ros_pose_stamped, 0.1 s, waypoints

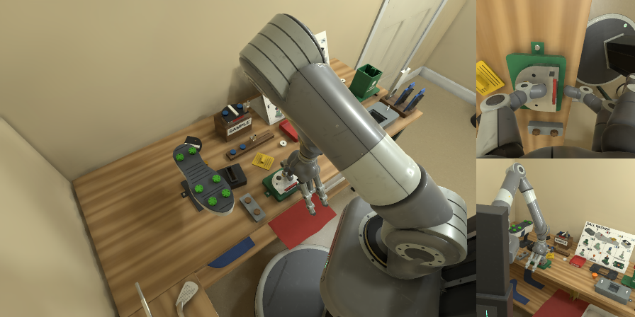R 316 -216 40, 4 1 -100, -89 45 -3, 29, tips 0 -27 158, 30 125 157, 0 25 160, -30 124 158. Base. Camera 271 315 875, 28 -52 -81, -88 -48 0
pose: {position: {x: 0.3158, y: -0.2164, z: 0.0398}, orientation: {x: -0.525, y: 0.851, z: -0.005, w: 0.022}}
gripper: {position: 0.0286}
thumb: {thumb_x: 0.0000, thumb_y: -0.0273, thumb_z: 0.1577}
index: {index_x: 0.0303, index_y: 0.1248, index_z: 0.1568}
middle: {middle_x: 0.0000, middle_y: 0.0246, middle_z: 0.1605}
ring: {ring_x: -0.0303, ring_y: 0.1238, ring_z: 0.1579}
base: {forward: 0.0000, left: 0.0000, turn_left: 0.000}

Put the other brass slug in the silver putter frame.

pose: {position: {x: 0.3246, y: -0.2117, z: 0.0893}, orientation: {x: -0.566, y: 0.824, z: -0.006, w: 0.015}}
gripper: {position: 0.0293}
thumb: {thumb_x: 0.0000, thumb_y: -0.0276, thumb_z: 0.1583}
index: {index_x: 0.0303, index_y: 0.1238, index_z: 0.1572}
middle: {middle_x: 0.0000, middle_y: 0.0247, middle_z: 0.1604}
ring: {ring_x: -0.0303, ring_y: 0.1250, ring_z: 0.1561}
base: {forward: -0.0003, left: 0.0000, turn_left: -0.001}
